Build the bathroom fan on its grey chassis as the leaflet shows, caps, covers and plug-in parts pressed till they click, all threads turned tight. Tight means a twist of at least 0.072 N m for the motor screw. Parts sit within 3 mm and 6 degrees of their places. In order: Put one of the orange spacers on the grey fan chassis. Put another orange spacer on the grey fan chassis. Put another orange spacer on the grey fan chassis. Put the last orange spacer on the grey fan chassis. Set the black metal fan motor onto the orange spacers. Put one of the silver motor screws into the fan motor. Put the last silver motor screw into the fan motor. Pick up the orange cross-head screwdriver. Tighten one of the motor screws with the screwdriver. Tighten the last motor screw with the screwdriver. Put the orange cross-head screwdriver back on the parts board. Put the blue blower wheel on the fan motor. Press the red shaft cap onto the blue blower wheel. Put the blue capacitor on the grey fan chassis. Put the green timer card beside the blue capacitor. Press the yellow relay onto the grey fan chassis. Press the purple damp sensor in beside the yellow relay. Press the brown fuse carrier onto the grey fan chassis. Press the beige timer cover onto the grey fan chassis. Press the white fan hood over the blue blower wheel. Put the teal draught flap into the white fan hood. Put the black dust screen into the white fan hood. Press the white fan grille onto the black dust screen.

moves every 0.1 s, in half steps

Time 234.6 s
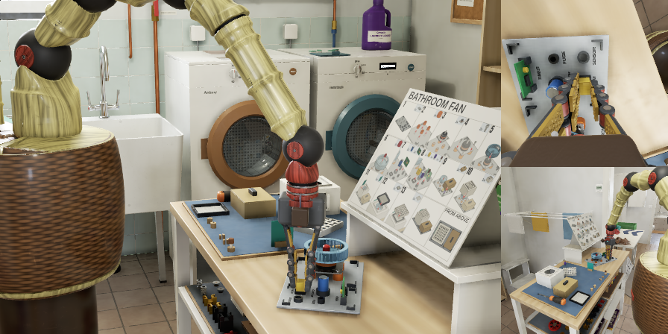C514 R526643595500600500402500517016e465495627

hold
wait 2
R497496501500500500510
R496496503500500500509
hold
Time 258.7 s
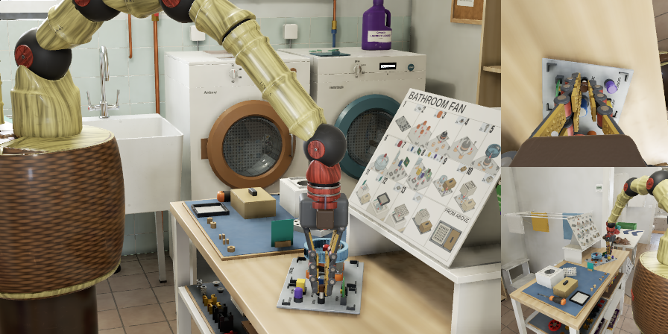C514 R536640582500600500400500500011e467501621

R497496501
hold
hold
hold
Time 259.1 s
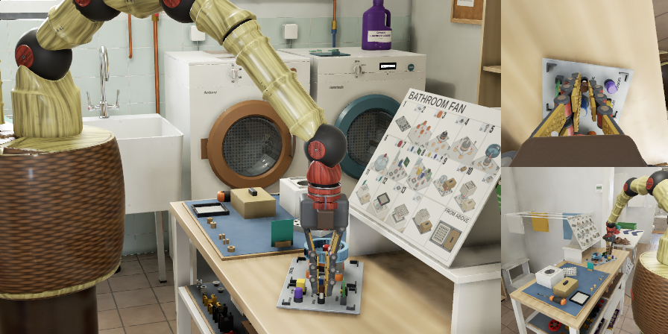C514 R536640582499600500400499500011e467501621

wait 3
R497498501
R497500501
R496504503
R495508502
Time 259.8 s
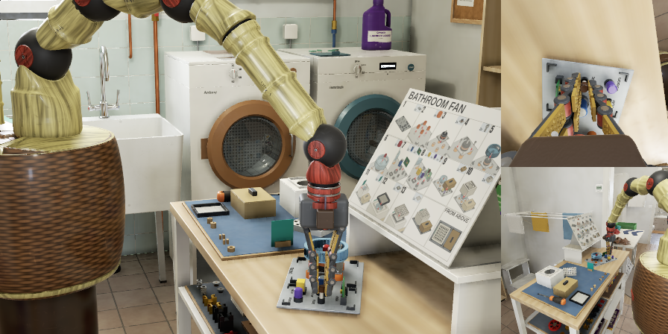C514 R536640582500600500400500500011e467501621

R495514502
R495518502
R495520502
R494518504
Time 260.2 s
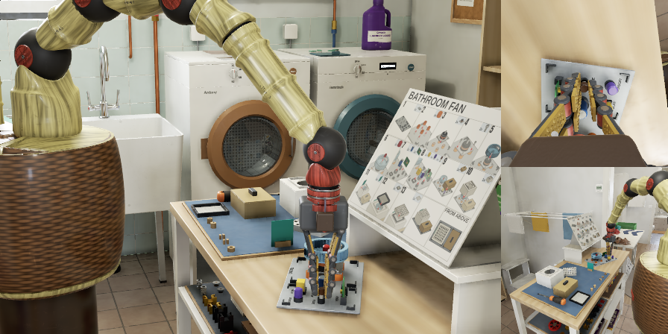C514 R536641582500600500400500500011e468502621

R494522504
R494526504
hold
R500498500500500500500
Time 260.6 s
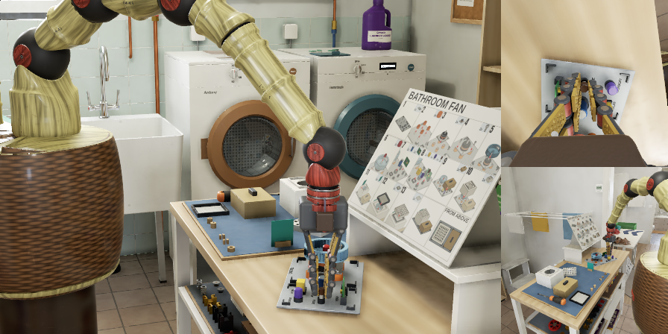C514 R536641582500600500400500500011e468503621

R497498501
hold
hold
hold
